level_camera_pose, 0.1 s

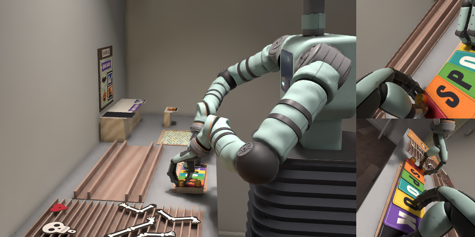R 65 489 1261, -4 100 -6, -47 -7 -88, 60, tips 13 3 104, 20 75 105, 5 75 105. L 21 473 1091, -1 100 0, 97 1 -25, 15, tips 13 -26 104, 20 -55 105, 5 -53 105. Base. Camera 505, 1 25 97, 100 -2 0
R516622565496600494453493412060t500500500i500500500m500500500 L505618523499600500597501475015t500500500i500500500m500500500 B500500500

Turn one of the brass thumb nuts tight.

R516625565497600495452494412057t501503501i499500500m499501502 L505618523500600500581500442000t500497499i500502500m500503499
